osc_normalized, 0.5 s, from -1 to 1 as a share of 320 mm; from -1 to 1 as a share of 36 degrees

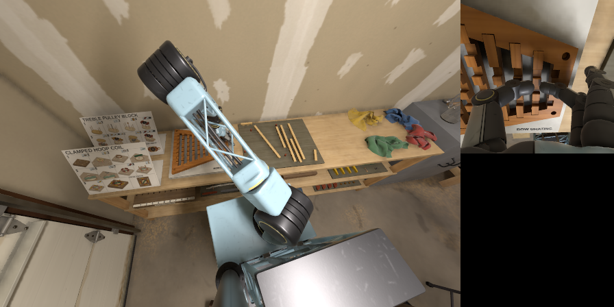R 658 82 56, -1 -5 -100, -14 -99 5, 8, tips 0 -18 158, 30 98 175, 0 14 160, -30 98 175. Base. Head -16 57. Camera 7 185 930, 52 -15 -84, -27 -96 0

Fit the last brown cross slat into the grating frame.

[0.000, 0.000, 0.000, 0.000, 0.000, 0.000, 0.86, 0.000, -0.018, 0.007, 0.000, 0.000, 0.000, 0.000, 0.027, 0.013, 0.000, 0.000, 0.000, 0.000, 0.000, 0.000, 0.000, 0.000]
